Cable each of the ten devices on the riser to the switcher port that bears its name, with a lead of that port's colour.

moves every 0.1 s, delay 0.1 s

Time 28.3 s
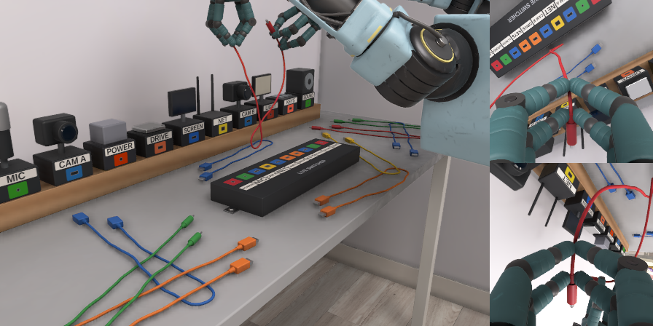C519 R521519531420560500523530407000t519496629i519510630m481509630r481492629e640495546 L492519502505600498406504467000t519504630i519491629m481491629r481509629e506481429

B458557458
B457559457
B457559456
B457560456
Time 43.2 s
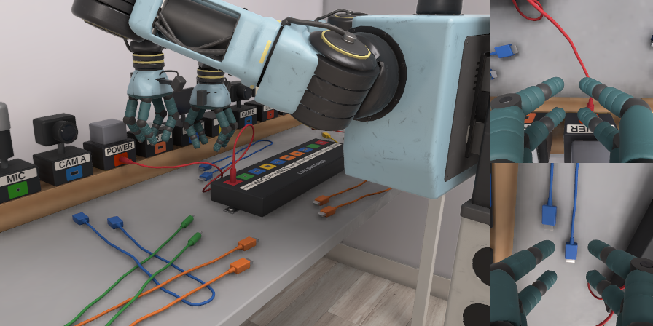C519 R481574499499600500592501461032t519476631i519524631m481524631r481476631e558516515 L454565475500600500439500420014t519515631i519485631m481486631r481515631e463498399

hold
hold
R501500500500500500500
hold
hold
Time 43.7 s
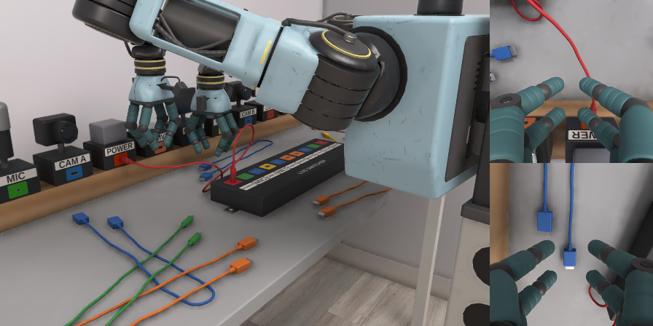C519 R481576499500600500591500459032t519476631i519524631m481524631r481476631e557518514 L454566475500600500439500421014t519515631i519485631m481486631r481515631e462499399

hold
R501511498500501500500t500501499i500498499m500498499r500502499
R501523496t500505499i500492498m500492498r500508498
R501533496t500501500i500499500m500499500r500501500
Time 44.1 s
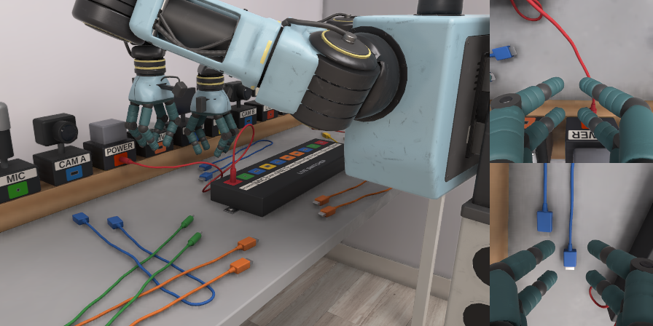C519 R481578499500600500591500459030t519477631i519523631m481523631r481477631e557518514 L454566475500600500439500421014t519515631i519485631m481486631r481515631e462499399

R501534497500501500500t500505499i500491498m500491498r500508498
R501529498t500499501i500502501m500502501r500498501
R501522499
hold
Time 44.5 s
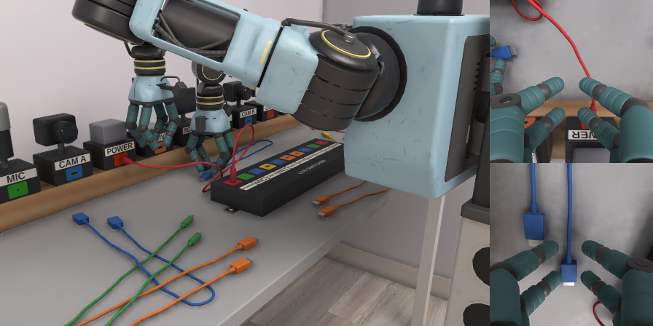C519 R481588498501600500591499458023t519479631i519519630m481519630r481481630e556524513 L454566475500600500439500421014t519515631i519485631m481486631r481515631e462499399

R501507500t500499500
hold
hold
Rm500501500
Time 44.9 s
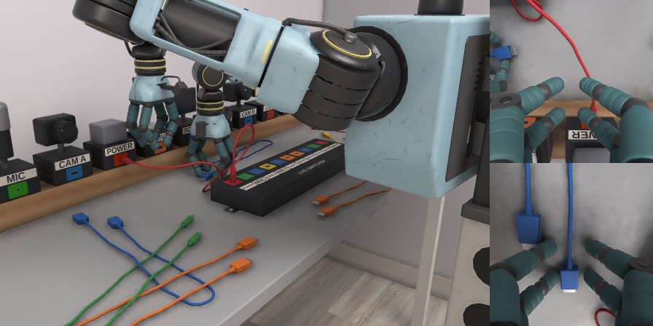C519 R481590498500600500591500458027t519478631i519522631m481521631r481479631e556525513 L454566475500600500439500421014t519515631i519485631m481486631r481515631e462499399

hold
Rt500505500i500495500m500495500r500504500
R502501500r500505500
R502500500t500505500
Rt500505500i500494500m500495500r500505500
Rt500505500i500495500m500495500r500505500
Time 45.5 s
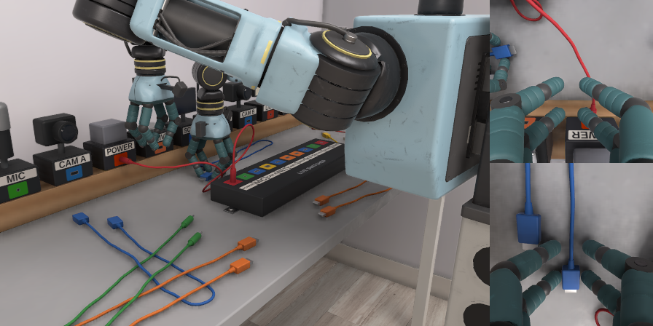C519 R481590498500600500591500458018t519483631i519518631m481518631r481482631e556525513 L454566475500600500439500421014t519515631i519485631m481486631r481515631e462499400

Rt500505500i500495500m500499500r500501500
Rt500505500i500494500
Rt500505500i500495500
Rt500505500i500494500
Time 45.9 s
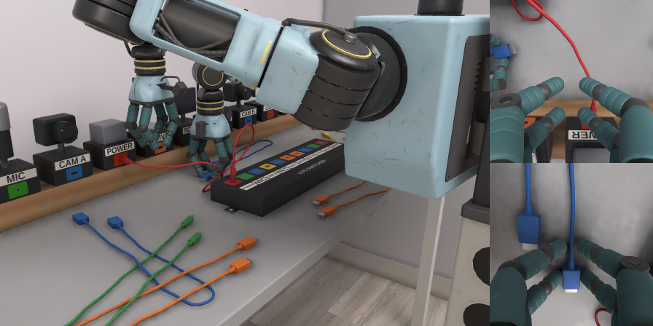C519 R481590498500600500591500458006t519490631i519511631m481517631r481483631e556525513 L454566475500600500439500421014t519515631i519485631m481486631r481515631e462499399

Rt500505500i500494500
Rt500505500i500494500
R501497500t500506500i500493500
R502491500i500495499e499493500
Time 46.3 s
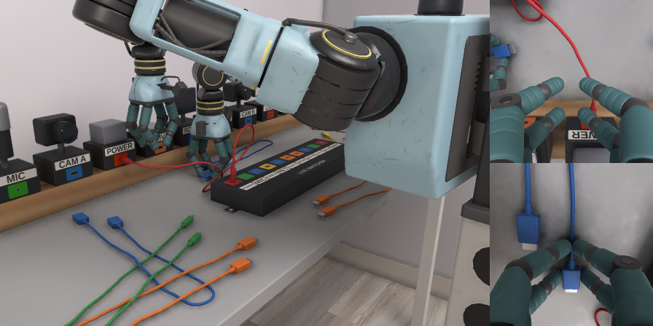C519 R481590498500600500591500458000t519493632i519509633m481517631r481483631e556525513 L454566475500600500439500421014t519515631i519485631m481486631r481515631e462499399

R504477500t500516491i500477487m500478491r500521491e504487504
R511463501t500528481i500460469m500461476r500539476e509479510
R528454503t500536470i500451452m500452460r500548461e522475523
R549454506t500536472i500453454m500453461e540473536 L503500501
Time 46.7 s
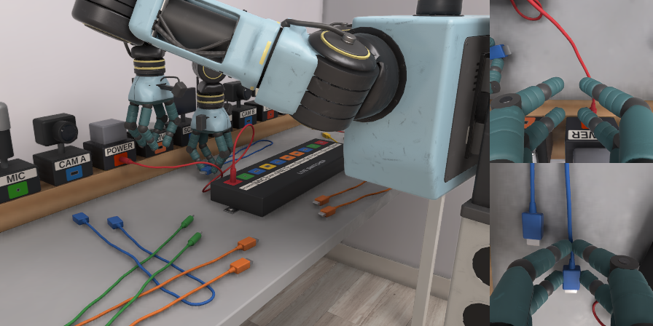C519 R482583499500600500591500458000t519494632i519507632m481515631r481485631e558520516 L454566475500600500439500421014t519515631i519485631m481486631r481515631e462499399

R566461509r500546462 L509502511
R578469511t500532475 L517505524
R582477511 L526510539
R582481511 L533513550e516509551
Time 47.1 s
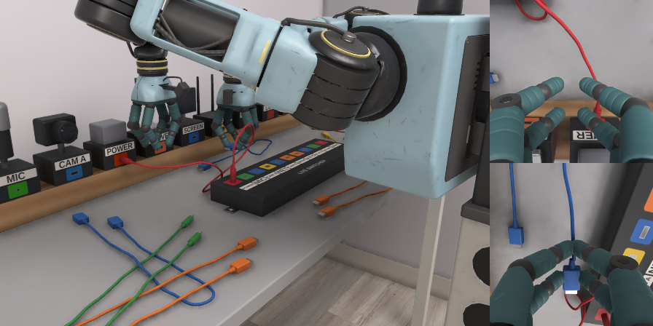C519 R502571501499600501591501458000t519497630i519506632m481515631r481486631e577513529 L456567479500600500439500421014t519515631i519485631m481486631r481515631e464500405

R571485509 L538515556e522511558
R557489507 L540515559e528513560
R537493504 L539516559e533517559
L537515556e536521556
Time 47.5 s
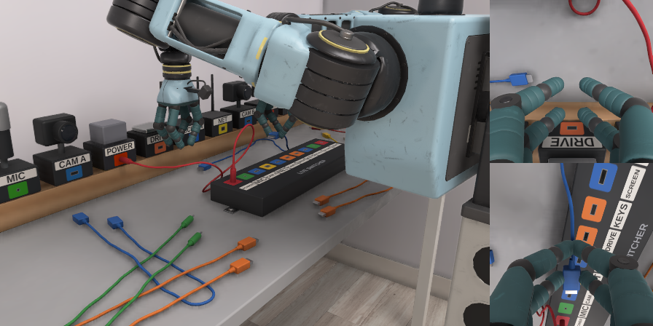C519 R523567504499600501591501458000t519497630i519506632m481515631r481486631e594512536 L467572496500600499439499420014t519515631i519485631m481486631r481515631e471503423

R508498500 L532513547e534521547
L525510536e530517536
L516506522
L509503511
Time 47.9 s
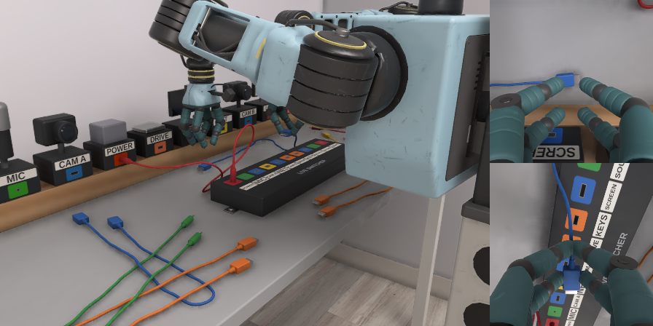C519 R526566505500600500591500458000t519497630i519506632m481515631r481486631e595512536 L476576510500600499439499421014t519515631i519485631m481486631r481515631e479508434

hold
hold
hold
hold
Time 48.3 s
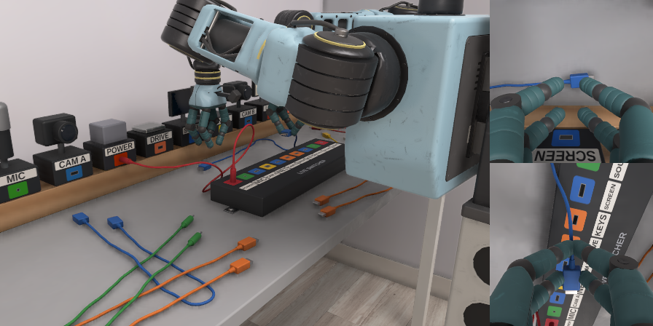C519 R526566505500600500591500458000t519497630i519506632m481515631r481486631e595512536 L478576513500600500439500421014t519515631i519485631m481486631r481515631e482509437

hold
hold
R500500498 L499499498
hold
L499500498
L499500498
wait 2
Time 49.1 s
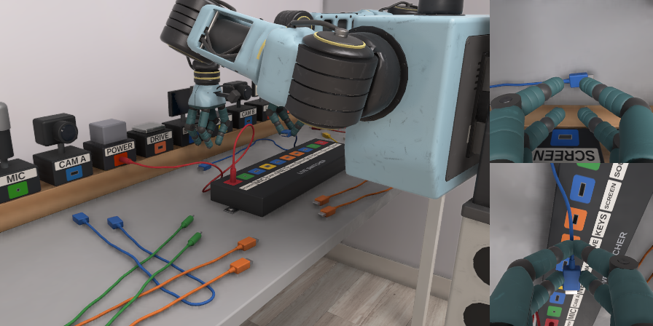C519 R526566504500600500591500458000t519497630i519506632m481515631r481486631e595512536 L478576513500600500439500421014t519515631i519485631m481486631r481515631e482509437

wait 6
L499509498t500495500i500505500m500505500r500495500
L498520497
L497529496t500495500i500505500
L497532496t500493497i500511495m500511495r500488495
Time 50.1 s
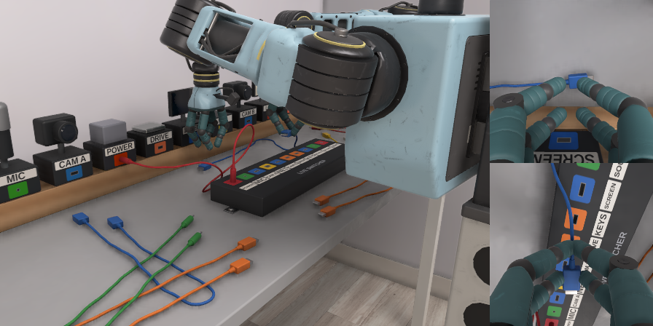C519 R526566504500600500591500458000t519497630i519506632m481515631r481486631e595512536 L478579513500600500439500421008t519512631i519488631m481489631r481512631e481510437

L498529497t500499500i500501500m500501500r500498500
L500523497r500501501
R500499498 L506515494
L511507490
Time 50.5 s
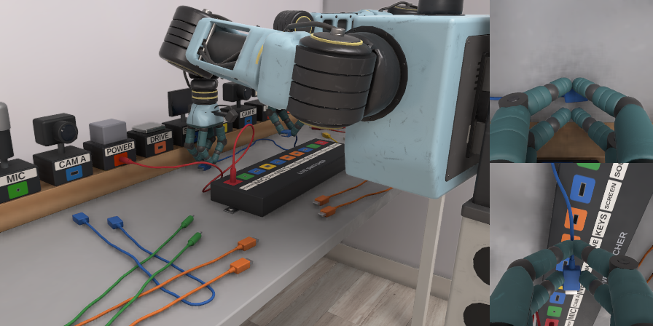C519 R526566504500600500591500458000t519497630i519506632m481515631r481486631e595512536 L477588512500600500439500421001t519509630i519492630m481492630r481508631e481515437

L516503487e493492492
L517500486e493490491
L513499489e496491494
hold
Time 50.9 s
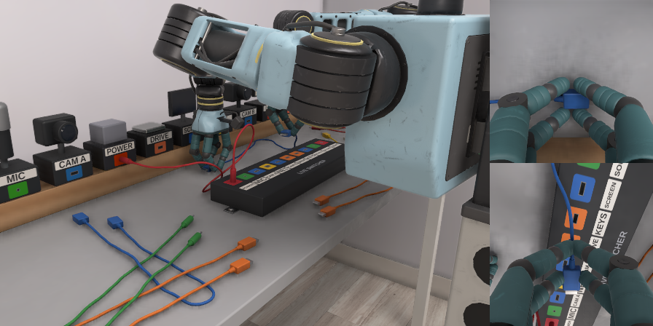C519 R526566504500600500591500458000t519497630i519506632m481515631r481486631e595512536 L481590509499600500439500421003t519509631i519491631m481491631r481509631e478513434

L503499496
hold
hold
hold
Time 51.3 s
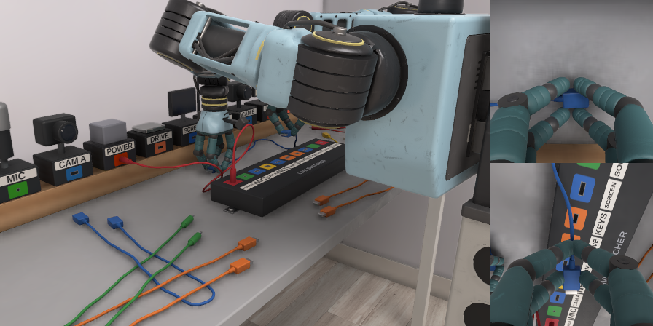C519 R526566504500600500591500458000t519497630i519506632m481515631r481486631e595512536 L482590508500600500439500421003t519509631i519491631m481491631r481509631e478512434

L501496499t500512500i500488500m500488500r500513500
L501491499t500515500i500485500m500485500r500515500
L501484499t500512500
L500478499500498500500
L501479501500491500500
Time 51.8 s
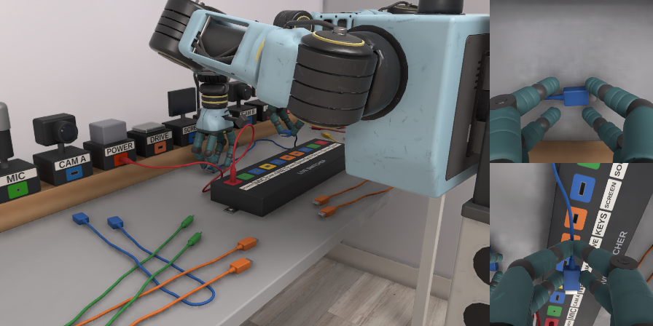C519 R526566504500600500591500458000t519497630i519506632m481515631r481486631e595512536 L483588508500600500439500421028t519523631i519478631m481479631r481521631e478511434

L501483503500480500500i500499500
L502488504500466500500e507494504
L502491504500453500500e508494505
L502492503500444500500e508493505
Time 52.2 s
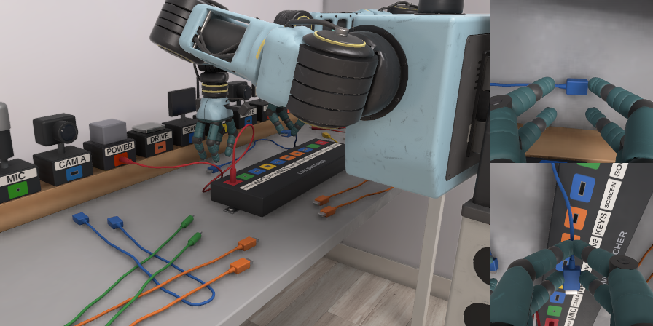C519 R526566504500600500591500458000t519497630i519506632m481515631r481486631e595512536 L483582509500600500459500409032t519524631i519476631m481476631r481524631e479508434

L502492503500439500500e508494505
L502492503500437500500e508494505
L501492503501437500500e507494505
L501492503501437500500e507494505
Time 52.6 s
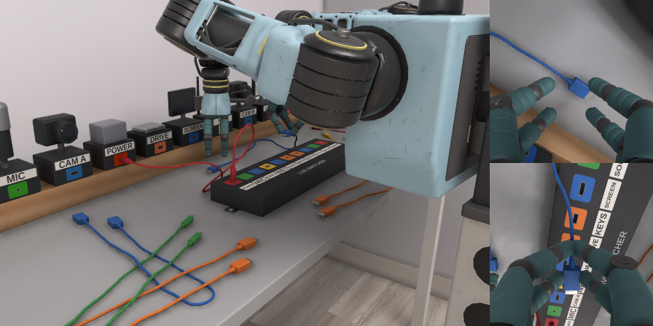C519 R526566504500600500591500458000t519497630i519506632m481515631r481486631e595512536 L483580510500600499523500403032t519524631i519476631m481476631r481524631e481506436

L502492504501439500500e509494506
L502492504500447500500e510495506
L502492503500459500500
L501494502500474500500
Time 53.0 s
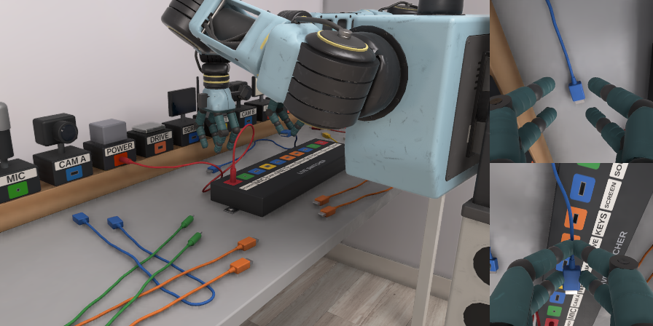C519 R526566504500600500591500458000t519497630i519506632m481515631r481486631e595512536 L484578512500600500576500435032t519524631i519476631m481476631r481524631e484504437

L501496500500486500500
hold
L500499499
hold
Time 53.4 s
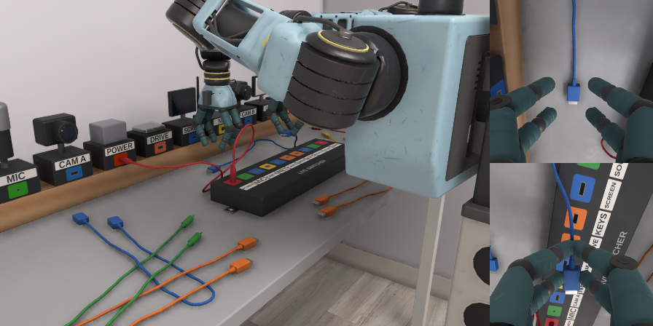C519 R526566504500600500591500458000t519497630i519506632m481515631r481486631e595512536 L484577512500600500586500449032t519524631i519476631m481476631r481524631e485503438

hold
L502512498500501500500
L504524497500502500500
L504534496
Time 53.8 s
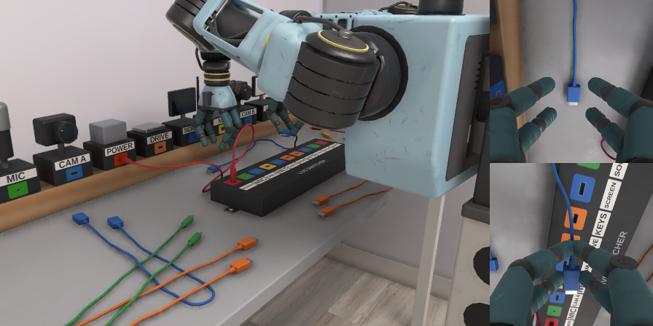C519 R526566504500600500591500458000t519497630i519506632m481515631r481486631e595512536 L484579512500600499586500448032t519524631i519476631m481476631r481524631e485505438

L503536497
L502530497
L501523498
L501514498
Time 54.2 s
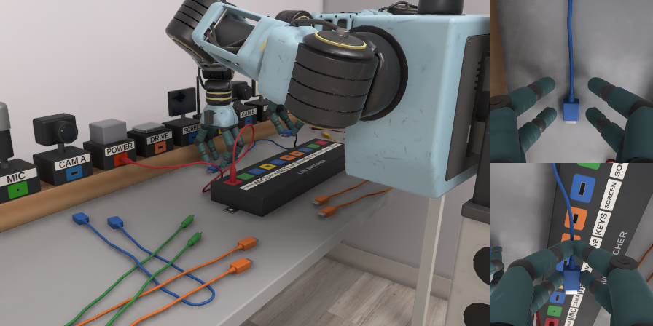C519 R526566504500600500591500458000t519497630i519506632m481515631r481486631e595512536 L485589512500600499585500447032t519524631i519476631m481476631r481524631e484509439

hold
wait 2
R500500500
hold
Lt500495500i500505500m500504500r500495500
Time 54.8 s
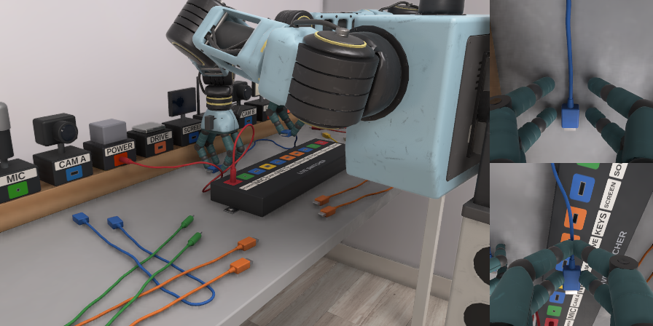C519 R526566504500600500591500458000t519497630i519506632m481515631r481486631e595512536 L485591511500600500585500447032t519524631i519476631m481476631r481524631e484511439

L500502499
L500501499m500504500
Lt500495500i500505500m500504500r500495500
Lt500495500m500504500r500495500
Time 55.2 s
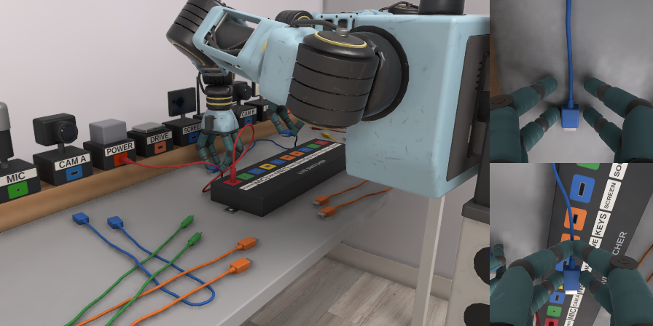C519 R526566504500600500591500458000t519497630i519506632m481515631r481486631e595512536 L485591512500600500585500447025t519519631i519479631m481480631r481520631e484511439

Lt500495500i500505500m500504500r500495500
Lt500495500i500505500m500504500r500495500
Lt500495500i500505500m500504500r500495500
Lt500495500i500505500m500499500r500499500
